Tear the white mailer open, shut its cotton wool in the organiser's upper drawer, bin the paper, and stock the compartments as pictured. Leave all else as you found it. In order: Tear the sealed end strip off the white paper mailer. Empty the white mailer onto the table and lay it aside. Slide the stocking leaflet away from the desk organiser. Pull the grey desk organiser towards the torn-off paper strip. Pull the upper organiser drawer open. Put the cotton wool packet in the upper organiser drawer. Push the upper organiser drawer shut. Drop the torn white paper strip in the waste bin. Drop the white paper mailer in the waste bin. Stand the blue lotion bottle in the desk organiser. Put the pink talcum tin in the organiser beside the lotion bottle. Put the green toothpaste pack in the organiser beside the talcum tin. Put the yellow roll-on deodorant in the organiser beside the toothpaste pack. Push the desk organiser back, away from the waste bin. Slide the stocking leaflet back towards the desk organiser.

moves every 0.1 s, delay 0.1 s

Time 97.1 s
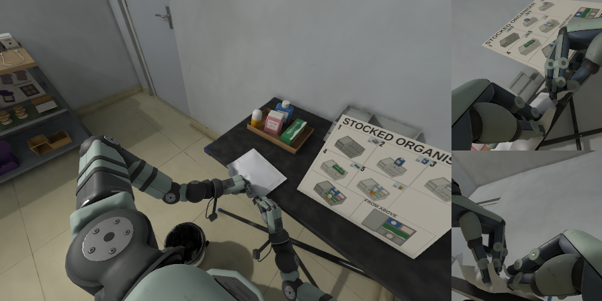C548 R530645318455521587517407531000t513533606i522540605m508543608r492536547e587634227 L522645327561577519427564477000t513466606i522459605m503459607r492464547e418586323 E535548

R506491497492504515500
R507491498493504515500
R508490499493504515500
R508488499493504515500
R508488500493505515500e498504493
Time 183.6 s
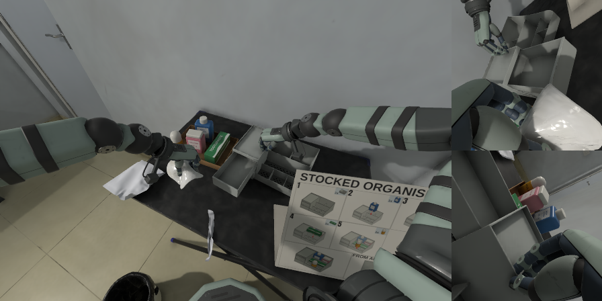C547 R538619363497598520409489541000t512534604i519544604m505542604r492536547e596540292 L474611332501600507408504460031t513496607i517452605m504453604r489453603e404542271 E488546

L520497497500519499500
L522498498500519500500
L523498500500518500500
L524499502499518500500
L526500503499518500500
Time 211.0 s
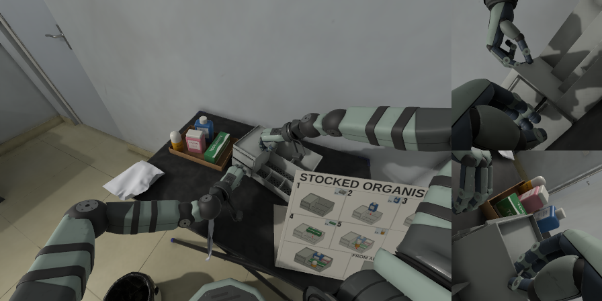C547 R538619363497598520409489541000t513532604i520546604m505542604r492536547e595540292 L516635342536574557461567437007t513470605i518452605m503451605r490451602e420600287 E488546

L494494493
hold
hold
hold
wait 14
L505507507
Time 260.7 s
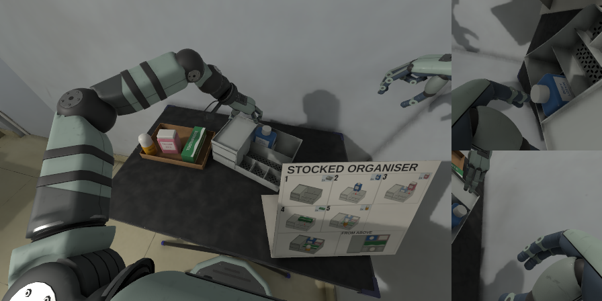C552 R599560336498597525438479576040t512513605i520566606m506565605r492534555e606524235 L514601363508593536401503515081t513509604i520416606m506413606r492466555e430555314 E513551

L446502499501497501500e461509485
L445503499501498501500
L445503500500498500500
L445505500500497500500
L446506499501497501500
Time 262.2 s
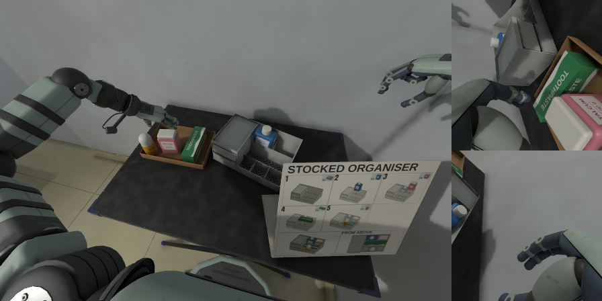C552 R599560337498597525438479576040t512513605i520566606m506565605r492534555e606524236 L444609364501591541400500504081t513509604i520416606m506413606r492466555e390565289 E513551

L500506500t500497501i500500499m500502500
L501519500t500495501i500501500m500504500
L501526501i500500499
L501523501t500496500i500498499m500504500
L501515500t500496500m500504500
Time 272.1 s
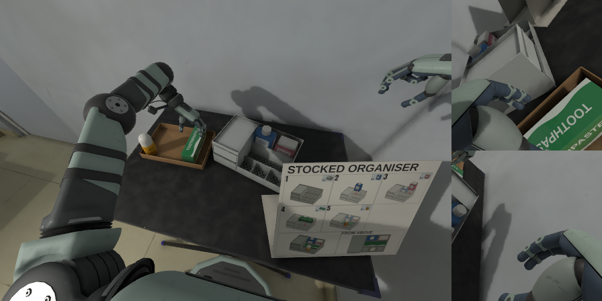C552 R599560336498597525438479576040t512513605i520566606m506565605r492534555e606524235 L467623368497599486402500522075t513504605i520418606m506417605r492466555e440559317 E513551

hold
hold
L500500499
hold
L500500498
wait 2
L500508497m500502500
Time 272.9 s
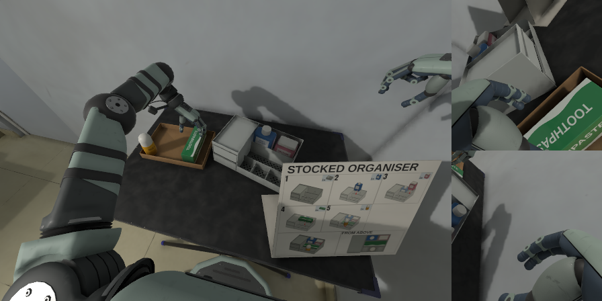C552 R599560336498597525438479576040t512513605i520566606m506565605r492534555e606524235 L468623368497599487402500522075t513504605i520418606m506417605r492466555e440559318 E513551

L501516496t500497500i500503500m500505500
L501520496
L501520497t500498499i500503499m500505500
L501518496t500498499i500503499m500505500
L501515496t500497500i500504500m500505500
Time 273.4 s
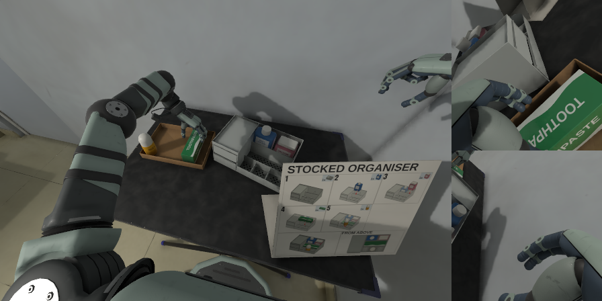C552 R599560336498597525438479576040t512513605i520566606m506565605r492534555e606524235 L468631367497599487402500522067t513501605i520421606m506422605r492466555e439564318 E513551

L500508497t500495500i500506500m500505500
Lt500495500i500506500m500505500
L500499499i500505500m500505500
Lt500496500i500505500m500505500
L500500498t500496500i500505500m500505500
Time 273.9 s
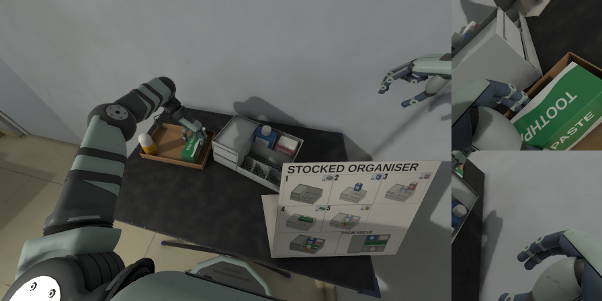C552 R599560336498597525438479576040t512513605i520566606m506565605r492534555e606524235 L469635367497599487402500522054t513495605i520429605m506430605r492466555e438566318 E513551

Lt500496500i500505500m499500500
Lt499500500i500505500m500499500
L499497498t500497500i500501500m500503499
L499486498t501491500i499504500m500506499r500500498
L500473499t501484498i499506499m500508498e506487499
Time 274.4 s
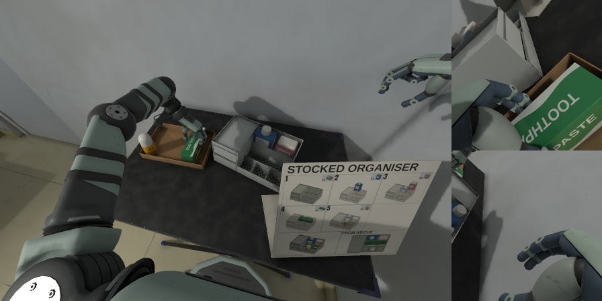C552 R599560336498597525438479576040t512513605i520566606m506565605r492534555e606524235 L469634367497599487402500522048t512493605i520433605m505433605r492466555e438566318 E513551

L502462498500498500500r500500498e505481498
L504456497500495500500t501485498i500508499m500508499r500500498e501478496
L504452497500493500500r500500498e499476495
L506452496500492500500r500500498
L514457493499489500500r500500498e490478491
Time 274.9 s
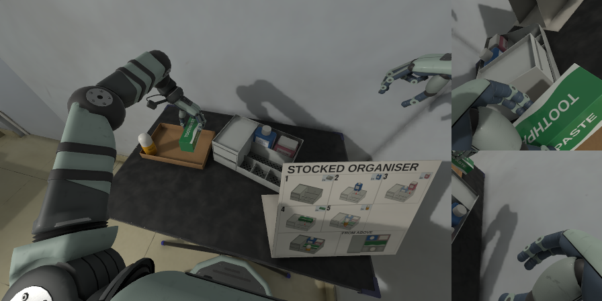C552 R599560336498597525438479576040t512513605i520566606m506565605r492534555e606524235 L470612367498599487401500514045t513491604i520434605m506434605r492466552e437555316 E513551

L524465490499485500500e479486490
L532479488500483500500r500500498e475501494
L537492487500483499500e477513498
L539498487500482499500
L541499487500481499500r500499498
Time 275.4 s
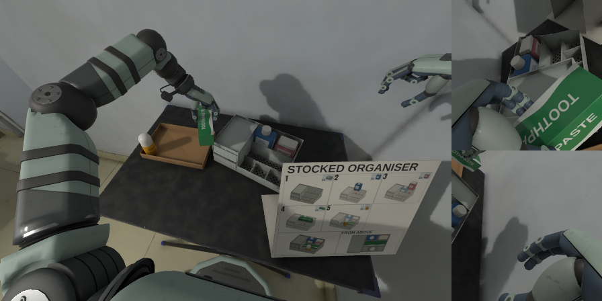C552 R599560336498597525438479576040t512513605i520566606m506565605r492534555e606524235 L486600361501599486401499486045t513491604i520434605m506434605r492466549e427551312 E513551

L541498486501481499500
L541499486501482500500
L541499486500482500500
L541499486500482499500
L540500487500481499500e525502508
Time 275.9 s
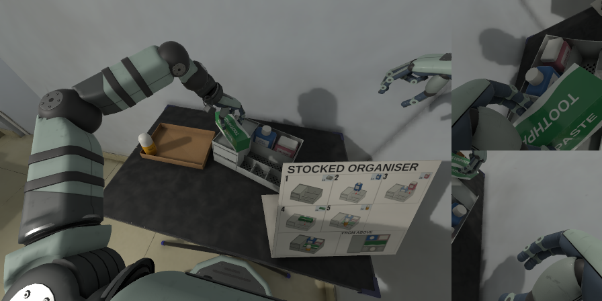C552 R599560336498597525438479576040t512513605i520566606m506565605r492534555e606524235 L509600354506599488412499453045t513491604i520434605m506434605r492465547e426554313 E513551

L540500486500481500500
L540499486500482500500
L539498486500482499500
L536499487500484499500
L532499489500485500500
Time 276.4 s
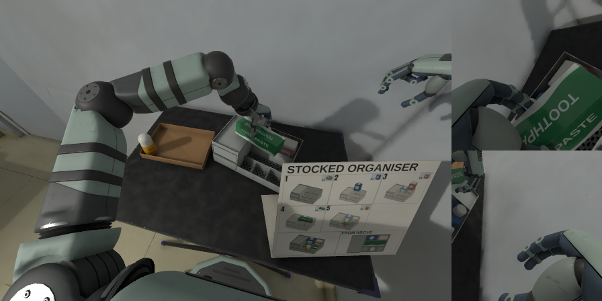C552 R599560336498597525438479576040t512513605i520566606m506565605r492534555e606524235 L531600347510599490433500426045t513491604i520434605m506434605r492465547e442552316 E513551

L528500490501487500500e536497498
L523502490502489499500
L512512493505493496500
L502520495509497494500
L496522495510500494500
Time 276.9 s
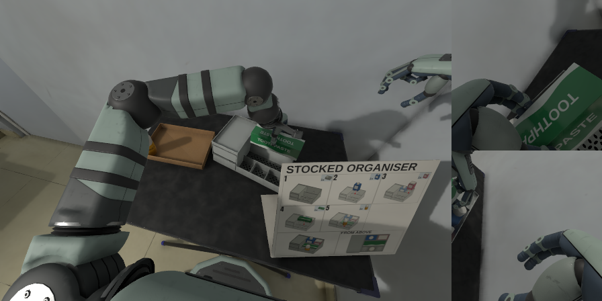C552 R599560337498597525438479576040t512513605i520566606m506565605r492534555e605524236 L543604343515599498448506415045t513491604i520434605m506434605r492465547e457551316 E513551

L496518496508500495500
L498510497504500497500
hold
L499499498
hold
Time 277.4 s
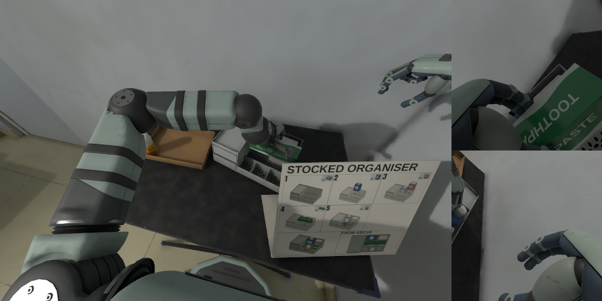C552 R599560336498597525438479576040t512513605i520566606m506565605r492534555e606524235 L543611342521598507449517416045t513491604i520434605m506434605r492465547e453557317 E513551

L498499499501500500500
L495499500503499500500
L492501500506498499500
L492505500505499499500
L494510499503499500500
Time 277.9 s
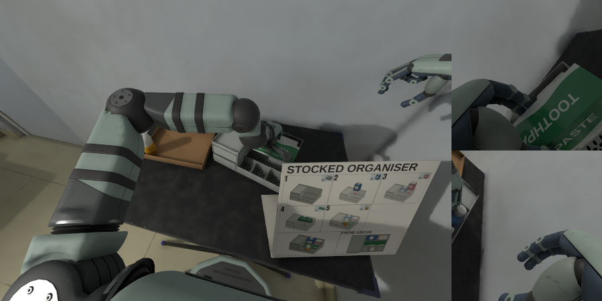C552 R599560336498597525438479576040t512513605i520566606m506565605r492534555e606524236 L541612343521597513451522416045t513491604i520434605m506434605r492465547e453556317 E513551

L497515500e500514503
L499518499501500500500e500516503
L499519500
L499517500
L499515500
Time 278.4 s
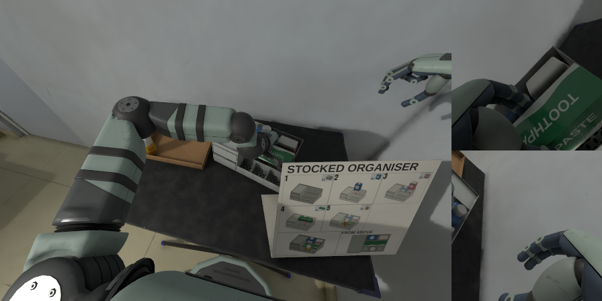C552 R599560336498597525438479576040t512513605i520566606m506565605r492534555e606524235 L540621343521597515451524416045t513491604i520434605m506434605r492465547e452562319 E513551

L499514500
L499513500
L499511500
L499507499
hold
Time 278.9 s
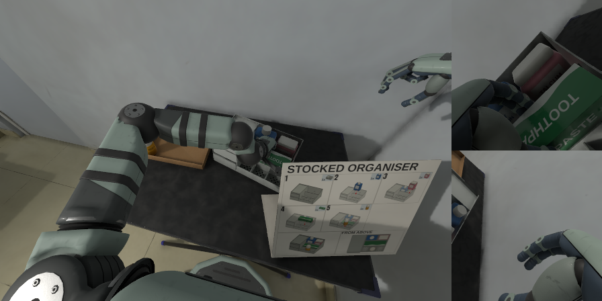C552 R599560336498597525438479576040t512513605i520566606m506565605r492534555e606524236 L540628343521597515451524416045t513491604i520434605m506434605r492465547e452566319 E513551

L499499499
hold
hold
hold
hold
L498498500
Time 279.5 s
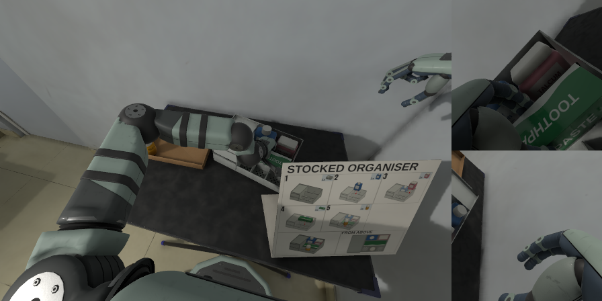C552 R599560336498597525438479576040t512513605i520566606m506565605r492534555e606524236 L540628343521597515451524416045t513491604i520434605m506434606r492465547e452567319 E513551

hold
hold
hold
Lt501492500i499504500m500504499
Lt499500500i500501500m500501500
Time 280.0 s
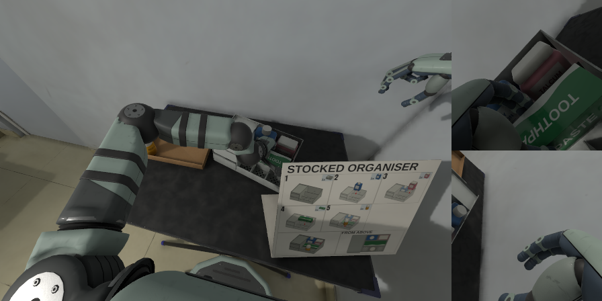C552 R599560336498597525438479576040t512513605i520566606m506565605r492534555e606524236 L540628343521597515451524416045t513491604i520434605m506434606r492465547e452567319 E513551

Lt500501500i500499500m500499500
hold
Lt501500500i500499500m500499500
Li500499500m500498500
Lt500504500i500495500m500494500
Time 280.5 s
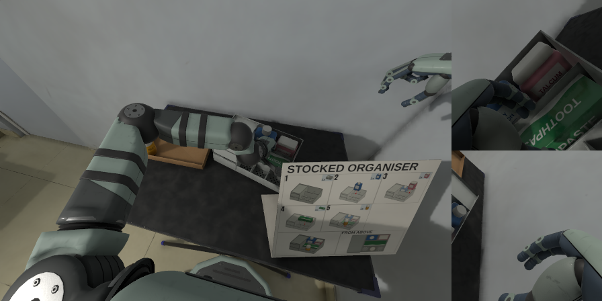C552 R599560336498597525438479576040t512513605i520566606m506565605r492534555e606524236 L540628343521597515451524416048t513493604i520433605m506433606r492465547e452567319 E513551

Lt500507500i500491500m500489500r500501504
Lt500509500i500488500m499485499
Lt500506500m499486499r500500505
Lt500502500m499487498r500500505
L500499500
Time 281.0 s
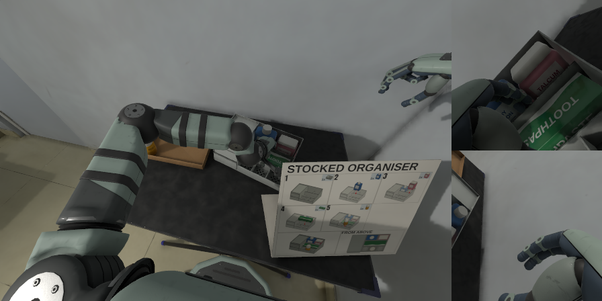C552 R599560337498597525438479576040t512513605i520566606m506565605r492534555e606524236 L540628343521597515451524416070t513502604i520420606m505420605r492466552e452567319 E513551

Lr500501502
L499498499
L497492497
L495482494m500499500
L492473495500501501500m500503501
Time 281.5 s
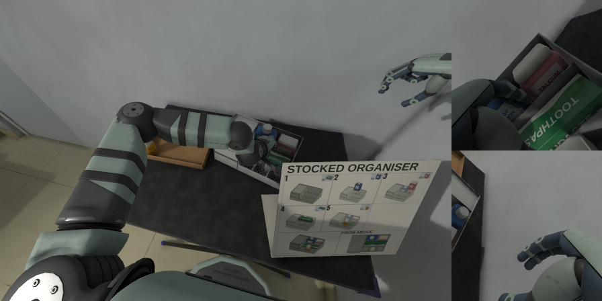C552 R599560337498597525438479576040t512513605i520566606m506565605r492534555e606524236 L539626343521597515451524416073t513502605i520419605m505413604r492466555e452566319 E513551

L488467500501503502500m501506501e487482497
L482464506502504502500e480485497
L475465509502505503500
L466472510502507505500
L457483508503509506500
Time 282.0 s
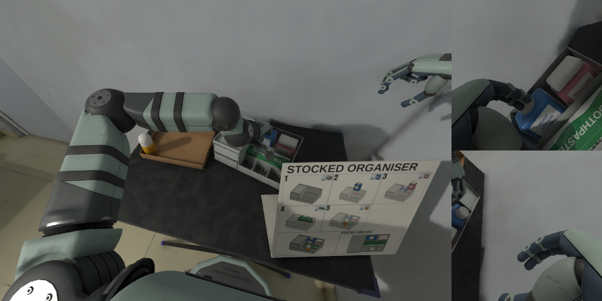C552 R599560337498597525438479576040t512513605i520566606m506565605r492534555e606524236 L530609345518597517444524420070t513502605i520419605m506419605r492466555e443557317 E513551

L451493507504509506500
L448498506503509506500e450509486
L448500505503509506500e451512483
L448501505503508506500e453511479
L448500505503508506500e457509476
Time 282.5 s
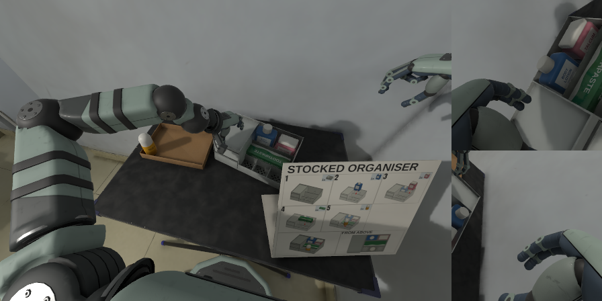C552 R599560336498597525438479576040t512513605i520566606m506565605r492534555e606524236 L503606349510597521429522433070t513502605i520419605m506419605r492466555e417557310 E513551

L448500505503509506500e460511474
L449500505504509506500
L449500505504509506500
L449500505503509506500
L449501505503509506500
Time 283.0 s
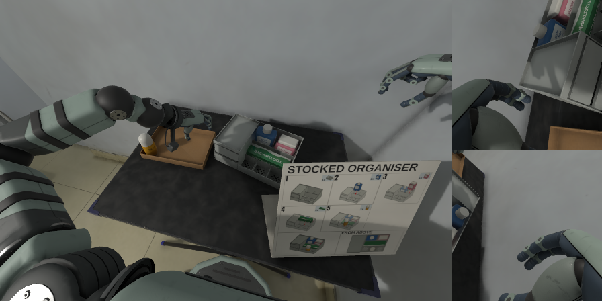C552 R599560337498597525438479576040t512513605i520566606m506565605r492534555e606524236 L475606353503596527417517447070t513502605i520419605m506419605r492466555e395563295 E513551

L448502505503509506500
L448503504503509506500
L449504505504508506500
L450506505504508506500
L450508504503509507500
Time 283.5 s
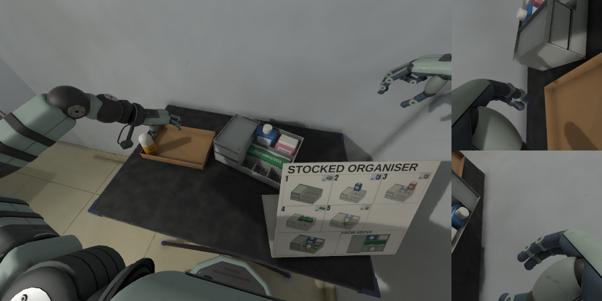C552 R599560337498597525438479576040t512513605i520566606m506565605r492534555e606524236 L447608356498594533408511462070t513502605i520419605m506419605r492466555e385568281 E513551

L450508504503509506500
L456507504503508505500
L466505503503506505500
L479503501
L492501500501501502500
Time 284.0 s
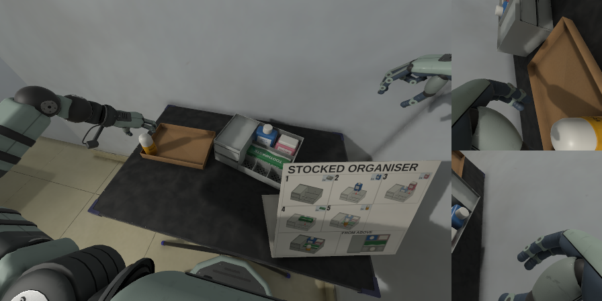C552 R599560337498597525438479576040t512513605i520566606m506565605r492534555e607524236 L424612359494592538403504476070t513502605i520419605m506419605r492466555e382570275 E513551

L499499500
hold
L501499499500500500500
L500504499t500496500i500503500m500504500
L500514501t500495500i500504500m500505500
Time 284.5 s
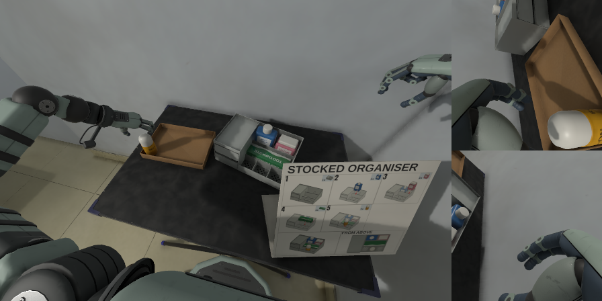C552 R599560337498597525438479576040t512513605i520566606m506565605r492534555e606524236 L423612359493592539403503476070t513502605i520420605m506419605r492466555e382570275 E513551

L499521502t500495500i500504500m500505500
L499525502t500495500i500504500m500505500
L499523502t500495500i500504500m500505500
L499521502t499495500i500504500m500505500
L500515501t499496500i500504500m500505500
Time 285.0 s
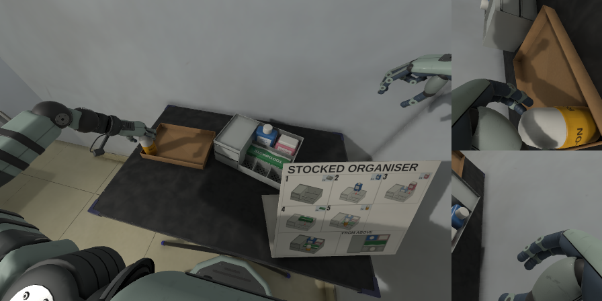C552 R599560337498597525438479576040t512513605i520566606m506565605r492534555e606524236 L422624361494592539403503476055t513494605i520426605m506427605r492466555e382572275 E513551

Lt500496500i500504500m500505500
Lt500496500i500505500m500505500
Lt500496500i500505500m500505500
L500499499t500496500i500505500m500505500
Lt500501500i500505500m500499500
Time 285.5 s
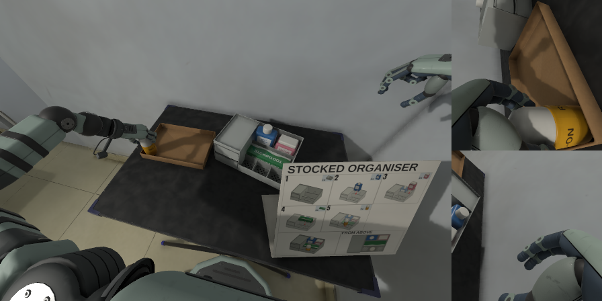C552 R599560337498597525438479576040t512513605i520566606m506565605r492534555e606524236 L422627361494592539403503476043t513489605i520433605m506434605r492466555e382573275 E513551

Li500505500
Lt500492499i499503499m500504499
L502492498t501481497i499506499m499509498r500500498
L504479496t502475495i499510498m499512497
L507469495i499511498r500500497
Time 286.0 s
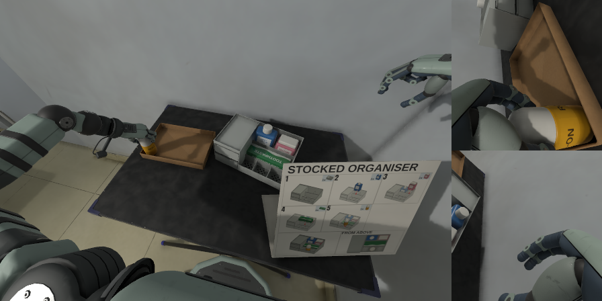C552 R599560337498597525438479576040t512513605i520566606m506565605r492534555e607524236 L423625361494592539403503477040t513488604i520435605m505435605r492466554e382572275 E513551

L512466493t502477495i499513498m500513497
L522472489500501500500r500500498
L534483483500502500500m500512497r500500498
L543491480500503500500
L548496478500503500500t501476495i498511498r500500498
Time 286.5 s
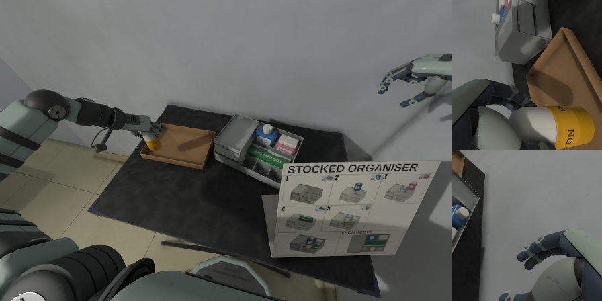C552 R599560337498597525438479576040t512513605i520566606m506565605r492534555e606524236 L435612355494592539402503478039t513488605i521436605m505436605r492466551e382570275 E513551

L549498478500503500500e505498511
L549499478500503499500e507499514
L549500478500503499500r500499498
L548499478500503500500
L548499478500503500500
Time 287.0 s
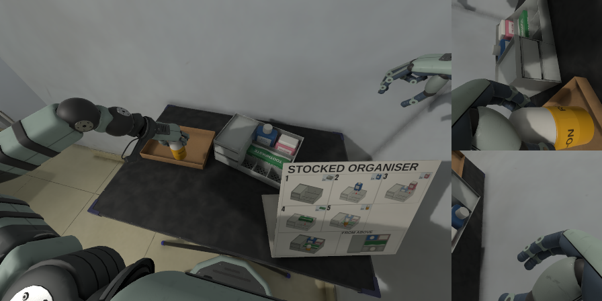C552 R599560337498597525438479576040t512513605i520566606m506565605r492534555e606524236 L461612343496592539401503484040t512488605i520436605m505435605r492466548e385568281 E513551

L549499478
L549499478500502500500r500499500
L548499478500503500500e529489532
L548499478501503500500
L549499478501503499500
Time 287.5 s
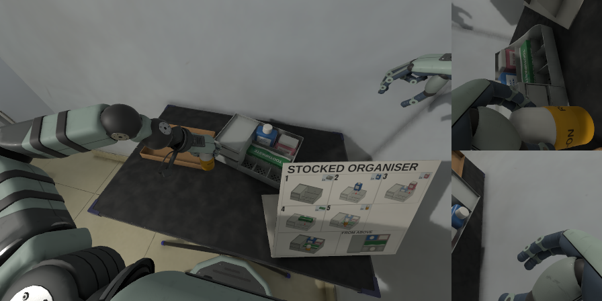C552 R599560337498597525438479576040t512513605i520566606m506565605r492534555e606524236 L488612332498592539401503488040t512488605i520436605m505435605r492465547e397562296 E513551

L549499482500503499500
L549499488500503500500
L547499496500503500500e549492523
L544499503500503500500e544498518
L541499509
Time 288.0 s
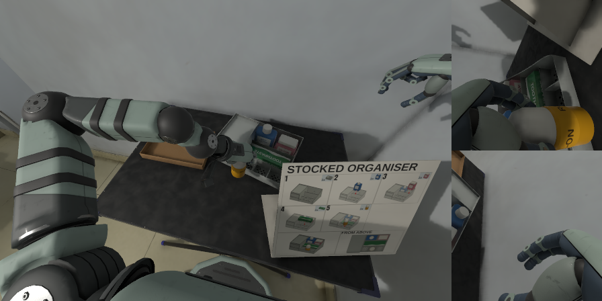C552 R599560337498597525438479576040t512513605i520566606m506565605r492534555e606524236 L514612326500592539400502494040t512488605i520436605m505435605r492465547e421554311 E513551

L539499514500502499500
L534499516501502499500
L528499514501502500500
L518499509
L507499504
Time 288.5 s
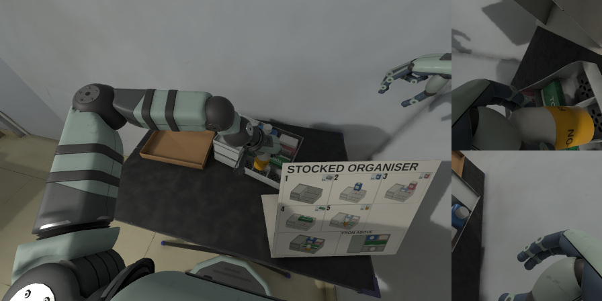C552 R599560336498597525438479576040t512513605i520566606m506565605r492534555e606524236 L533612333501592539400502497040t512488605i520436605m505435605r492465547e440553316 E513551

L500499500500500499500
hold
hold
L499508500
L500517501
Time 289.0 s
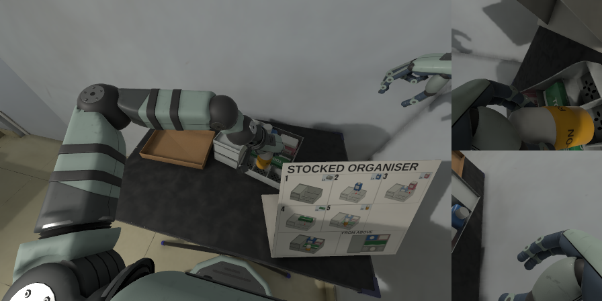C552 R599560336498597525438479576040t512513605i520566606m506565605r492534555e606524236 L534612333502592539400503497040t512488605i520436605m505435605r492465547e442554316 E513551

L499520501e502515504
L499520500e500516504
L498519499500500500500e500514503
L498518499e502514503
L499514499
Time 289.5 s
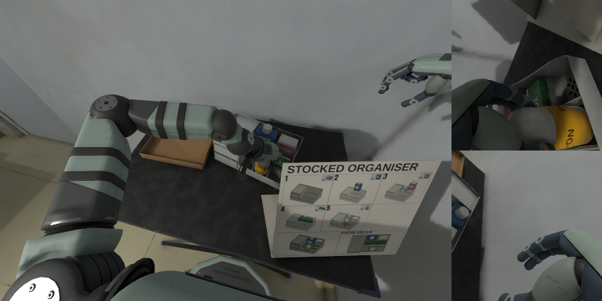C552 R599560336498597525438479576040t512513605i520566606m506565605r492534555e606524236 L534623334502592539400503497040t512488605i520436605m505435605r492465547e442560318 E513551

L499510499
L499505499
L499501499
hold
hold
Lt500488498i500506499m500506499
